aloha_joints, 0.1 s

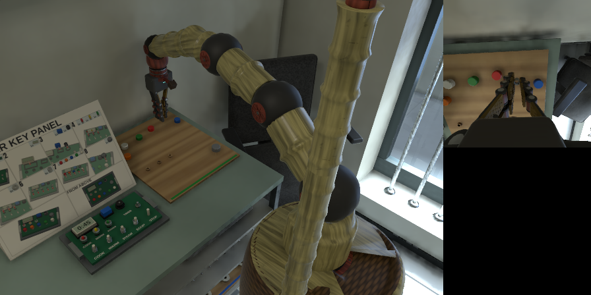R joints 12 59 12 43 0 65 -12, 830 -165 61, 0 0 -100, 0 -100 0, 11. Torso joints 178. Base. Camera -213 612 946, 53 -57 -63, -72 -70 2
[0.205, 1.029, 0.210, 0.758, 0.003, 1.141, -0.206, 0.09, 0.178, 0.000, 0.000, 0.000]

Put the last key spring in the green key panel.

[0.184, 0.914, 0.263, 0.869, 0.003, 1.095, -0.186, 0.07, 0.178, 0.000, 0.000, 0.000]
